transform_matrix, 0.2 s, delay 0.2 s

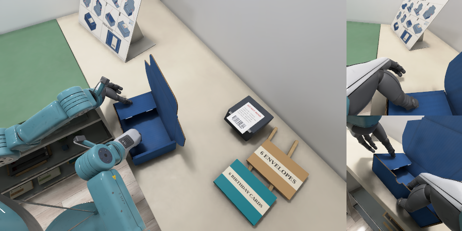R 472 -3 17, 4 27 -96, 99 -11 1, 0, tips 17 38 123, 21 51 124, 3 46 122. L 586 135 63, 63 -36 -69, -24 -93 27, 79, tips 14 0 124, 21 -93 125, 4 -93 125. Base. Camera 371 -274 644, 40 31 -86, 64 -76 2
right matrix: 0.104 0.994 0.038 0.472 0.958 -0.111 0.266 -0.003 0.268 0.009 -0.963 0.017; gripper: 0.000; thumb: 0.017 0.038 0.123; index: 0.021 0.051 0.124; middle: 0.003 0.046 0.122
left matrix: 0.742 -0.242 0.626 0.586 0.002 -0.932 -0.362 0.135 0.671 0.270 -0.691 0.063; gripper: 0.079; thumb: 0.014 0.000 0.124; index: 0.021 -0.093 0.125; middle: 0.004 -0.093 0.125
base: 0.000 0.000 0.000

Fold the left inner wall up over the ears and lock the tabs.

right matrix: 0.104 0.994 0.027 0.471 0.960 -0.108 0.258 -0.003 0.259 -0.001 -0.966 0.001; gripper: 0.001; thumb: 0.020 0.070 0.108; index: 0.019 0.032 0.114; middle: 0.004 0.040 0.119
left matrix: 0.746 -0.247 0.618 0.586 -0.008 -0.932 -0.363 0.136 0.666 0.266 -0.697 0.058; gripper: 0.076; thumb: 0.009 -0.002 0.124
